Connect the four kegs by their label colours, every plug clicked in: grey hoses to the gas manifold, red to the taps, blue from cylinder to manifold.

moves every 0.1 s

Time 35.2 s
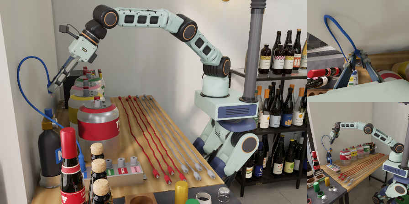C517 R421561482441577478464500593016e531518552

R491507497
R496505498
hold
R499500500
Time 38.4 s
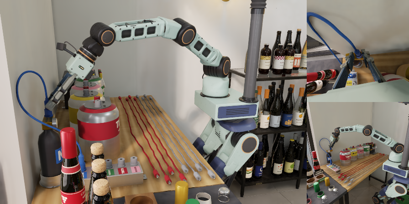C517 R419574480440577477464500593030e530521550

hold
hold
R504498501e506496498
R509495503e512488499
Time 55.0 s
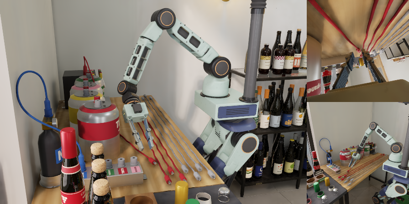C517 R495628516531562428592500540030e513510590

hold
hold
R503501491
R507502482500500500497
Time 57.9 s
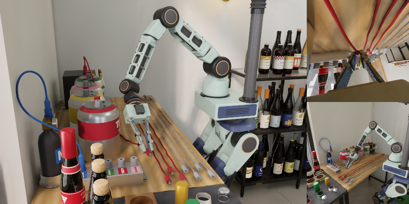C517 R496624506527567430590508543016e516508585

R488457531508490525500
R485455540509487532500
R483456545510484535500
R482457547510482533500
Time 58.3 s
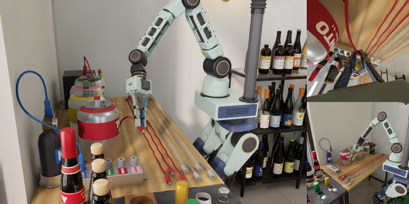C517 R491607521506581441572537559016e539488593

R482458547511481530500
R482458547512482528500
R483459547513483526500
R483460547515483523500
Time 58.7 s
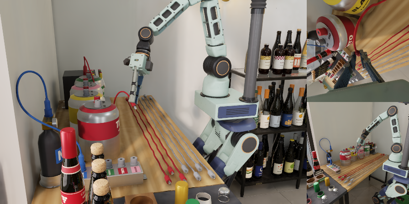C517 R482586544481587455528548583016e561478602

R484461546515485521500
R483461546515486519500
R485462546515488518500
R483464546514490517500
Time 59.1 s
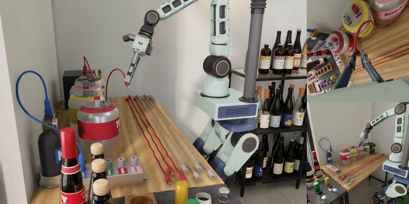C517 R476572562465588467501535594016e577476609

R482467543514491515500
R475474532513493514500
R468483518511494513500
R460492503510494512500
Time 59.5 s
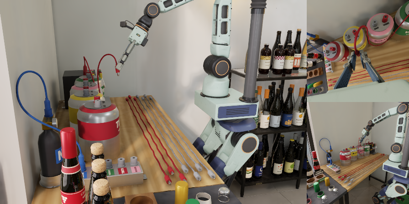C517 R463560576448583479482514597016e582476611

R455500492508495510500
R452503486506497509500
R451504485505498508500
R455506486504498506500
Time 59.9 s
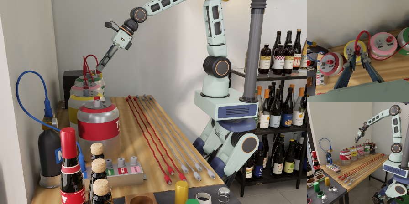C517 R442561570440578484476502597016e566477606

R462508488502499504500
R472509491501499503500
R482509495
R492507498
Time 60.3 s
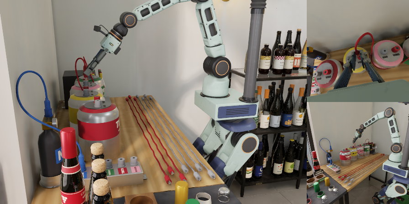C517 R431564567438577484475499597016e554480602

R497505499
R499503499
hold
hold
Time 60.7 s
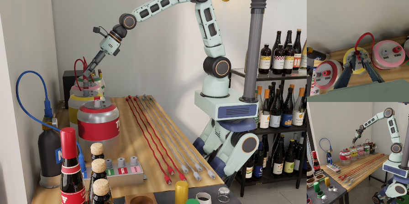C517 R431565567438577484475500597016e553480601

hold
R501506500
R501511500
R501513500
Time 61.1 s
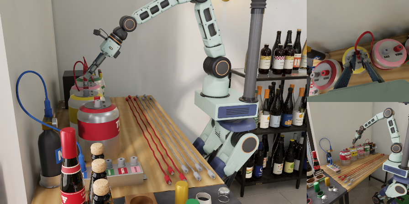C517 R431569567438577484475500597016e552481601

R500513500
R500512500499500499500
R500510499
R501514500501500498500
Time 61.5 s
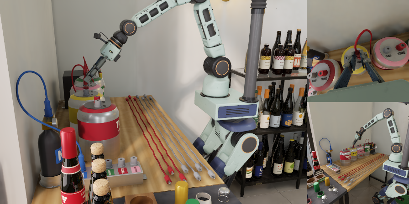C517 R431572567438576483475501597016e551481601

R501521500502500496500
R501524500502500494500
R502529500502500493500
R502527500
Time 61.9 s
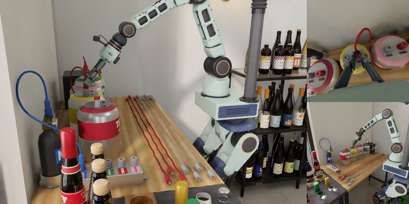C517 R431575567439577484475500597016e548482600

hold
hold
R501514500501500497500
R500503500500500499514
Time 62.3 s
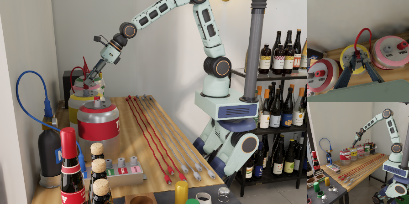C517 R431575567438577484475500597017e549482600

R500501500500500499500
R499497500
R501498500500500500500
R500499500
hold
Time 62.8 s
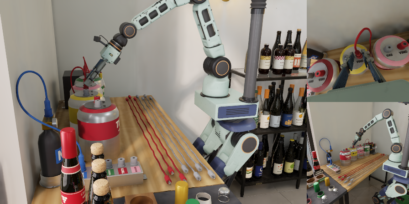C517 R431575567438577484475500597030e550482600

hold
hold
R504498501
R509495503
R518491505501500500500
